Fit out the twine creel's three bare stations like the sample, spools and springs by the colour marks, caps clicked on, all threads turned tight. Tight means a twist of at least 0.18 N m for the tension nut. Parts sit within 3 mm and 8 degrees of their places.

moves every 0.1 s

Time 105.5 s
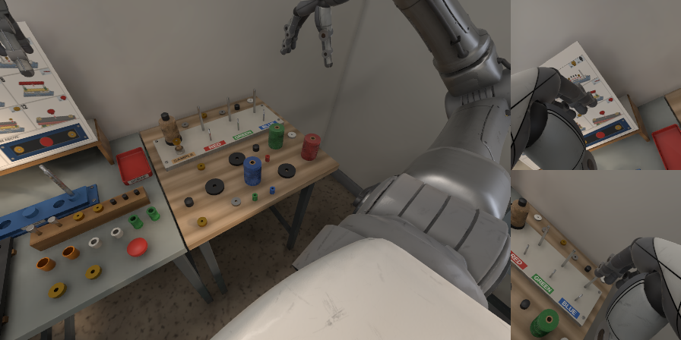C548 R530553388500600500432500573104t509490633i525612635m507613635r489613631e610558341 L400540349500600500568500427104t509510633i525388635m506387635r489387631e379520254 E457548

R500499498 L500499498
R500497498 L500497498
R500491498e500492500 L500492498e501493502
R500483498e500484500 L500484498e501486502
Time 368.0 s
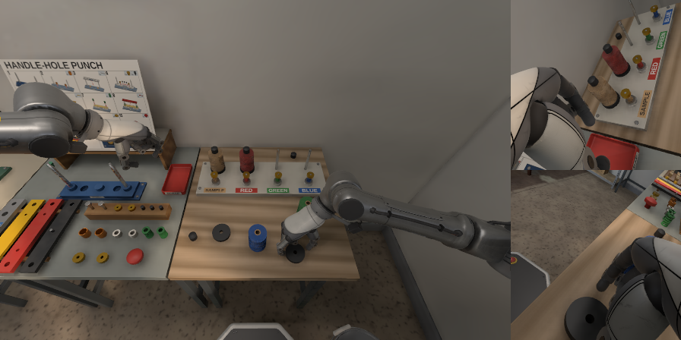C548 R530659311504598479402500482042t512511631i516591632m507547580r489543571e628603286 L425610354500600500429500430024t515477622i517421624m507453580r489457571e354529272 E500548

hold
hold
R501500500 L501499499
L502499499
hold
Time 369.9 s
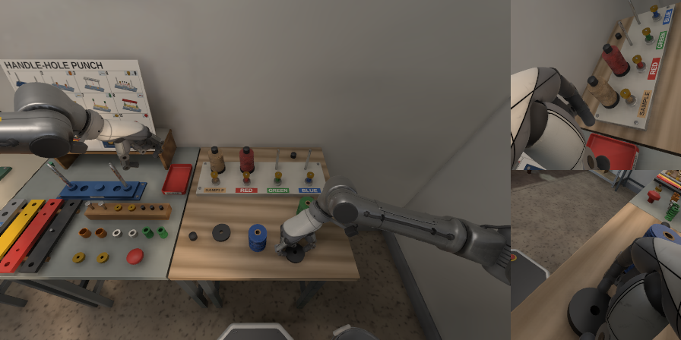C548 R530664312504598480402500482032t514517625i516583625m507547580r489544571e627606285 L425610354500600500429500430024t515477622i517421624m507453580r489457571e355529272 E500548

Rt500508500i501491498r500500497
Rt500509498i501490497m500500497r500500497
Rt500509498m500500497r500500497
Rt500509498m500500497r500500497
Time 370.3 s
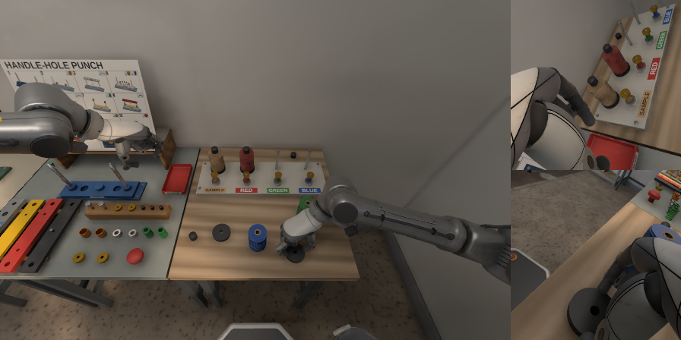C548 R530664312504598480402500482031t514518625i516582625m507547575r489544567e627606285 L425611354500600500429500430024t515477622i517421624m507453580r489457571e355529272 E500548

Rt500509499m500500497r500500497
R500500499t500508499i501492498m500500497r500501497
R500495499t500507499i501493498m500500497r500501497
R501489500t500507500m500500497
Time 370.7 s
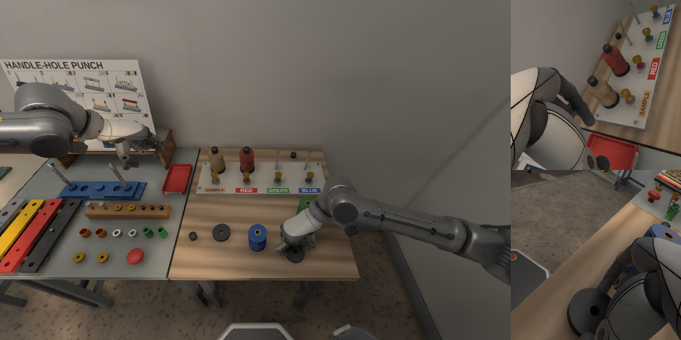C548 R530664311504598479402500482031t514517625i516582625m507547571r489544563e627606285 L425610354500600500429500430024t515477622i517421624m507453580r489457571e355529272 E500548

R500479505500501500500t500507500i501494499m500500497r500501498
R499471512500503500500t500507500m500501498
R498466523500505500500t500507499i501495499m500501498r499501499
R497466533500506500500t500507499r499501499
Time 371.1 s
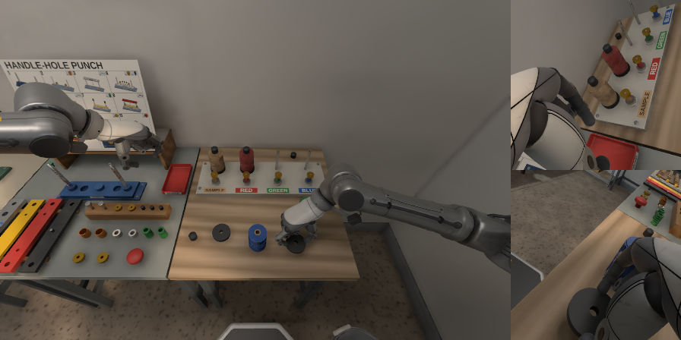C548 R529653317503598480401500486032t514517625i516582625m507548568r489545561e627601290 L425610354500600500429500430024t515477622i517421624m507453580r489457571e355529272 E500548

R496469541500507500500t500507499
R495472544500508500500t500506499
R496475546500509500500t500506499
R496476546500509500500t500506499
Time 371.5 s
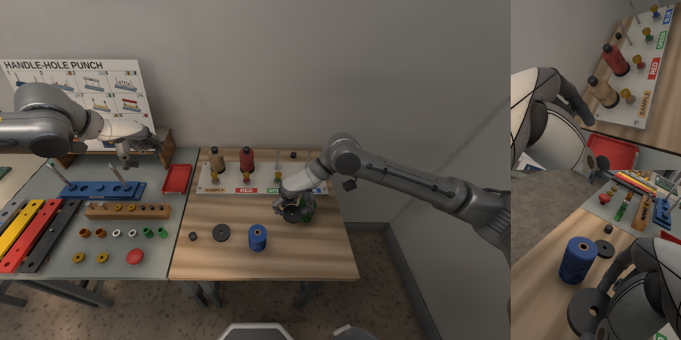C548 R527643332501598479400500495032t514517625i517583625m507548567r488546560e623595299 L425610354500600500429500430024t515477622i517421624m507453580r489457571e355529272 E500548

R495478547501509500500t500506499
R495480548501509500500t500506499
R495482549501509500500t500506499
R496484549501509500500t500506499
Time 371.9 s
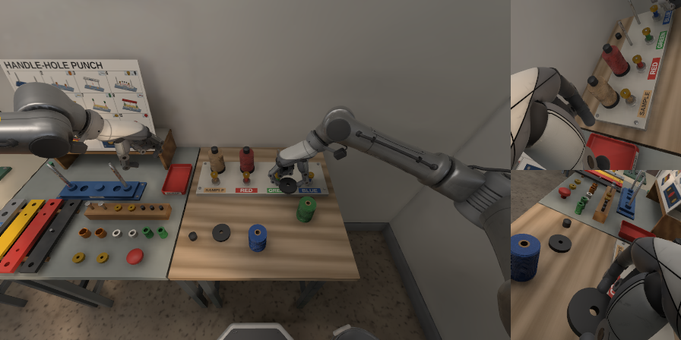C548 R525635352499598479400500508032t514517625i517583625m507548567r488546560e616590308 L425610354500600500429500430024t515477622i517421624m507453580r489457571e355529272 E500548

R495485550501510500500t500506499
R495487550501510500500t500506499
R496489550501510500500t500506499
R496492549501509500500t500506499
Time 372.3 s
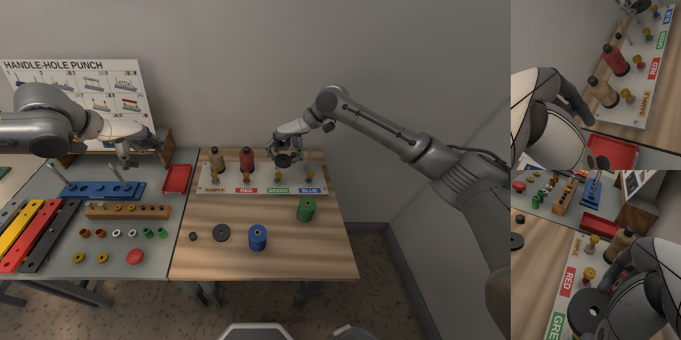C548 R522628376495598479403500523032t514517625i517583625m507548567r488546560e606586317 L425610354500600500429500430024t515477622i517421624m507453580r489457571e355529272 E500548

R496496544502508500500t500506499e473490519 L501499499
R497501536502507500500t500506499
R499505524502505500500t500506499
R500508513501503500500t500506499
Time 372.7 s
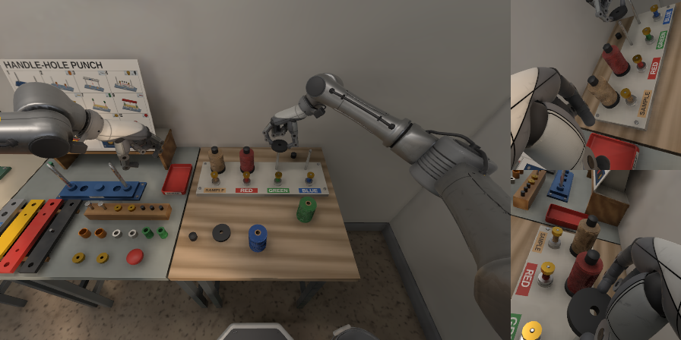C548 R521628390493598479405500532032t514517625i517583625m507548567r488546560e597583322 L425610353500600500429500430024t515477622i517421624m507453580r489457571e355529272 E500548

R500506505501502500500t500506499
R501503501t500506499
Rt500506499
Rt500506499
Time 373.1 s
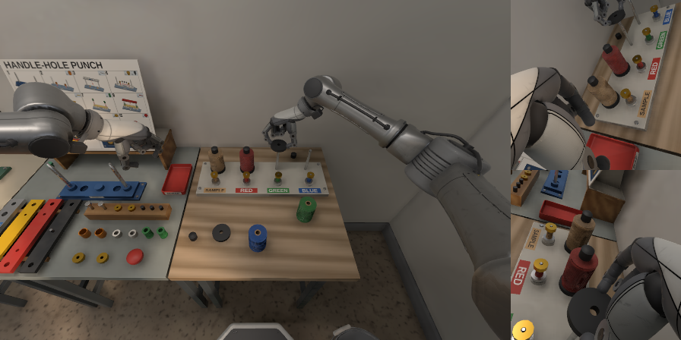C548 R520630393493598480406500534032t514517625i517583625m507548567r488546560e596584323 L425610353500600500429500430024t515477622i517421624m507453580r489457571e355529272 E500548

Rt500506499
Rt500506499
Rt500506499
R502499498t500506499
Rt500506499
Rt500506499
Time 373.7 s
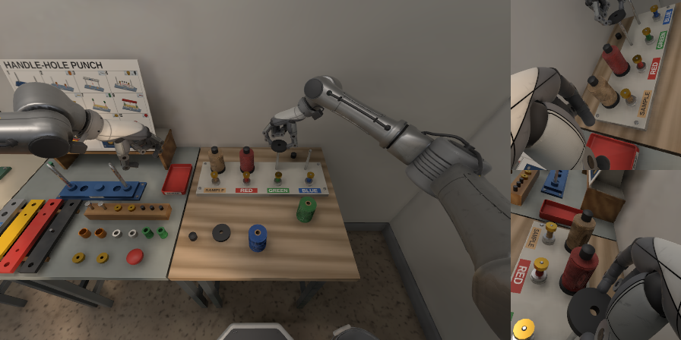C548 R521630393493598480406500534032t514517624i517583625m507548567r488546560e596584323 L425610353500600500429500430024t515477622i517421624m507453580r489457571e355529272 E500548

R501498499t500506500
hold
R500499499
R500500499
